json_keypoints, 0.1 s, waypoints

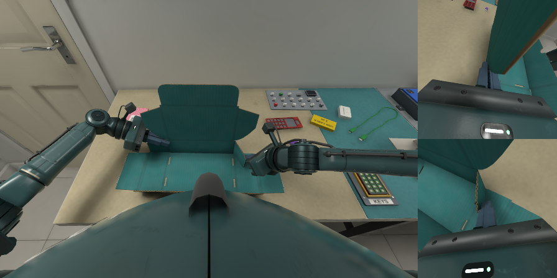R 409 -125 38, 47 41 -78, 61 -79 -4, 0. L 462 145 61, -2 -89 -45, -100 0 5, 2. Base. Head 0 52. Camera 103 0 536, 62 0 -79, 0 -100 0
{"right": {"points": [351.8, -174.1, 132.0, 402.6, -117.6, 38.6, 414.9, -133.4, 37.8]}, "left": {"points": [464.7, 252.4, 114.3, 450.7, 145.0, 61.4, 472.9, 145.0, 60.2]}, "base": [0.0, 0.0, 0.000], "head": [0.001, 0.908]}

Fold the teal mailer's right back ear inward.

{"right": {"points": [337.9, -95.9, 138.2, 398.6, -62.0, 39.8, 404.6, -81.0, 39.0]}, "left": {"points": [463.8, 250.4, 108.4, 451.1, 144.4, 52.6, 471.6, 144.5, 51.5]}, "base": [0.0, 0.2, 0.000], "head": [0.015, 0.898]}
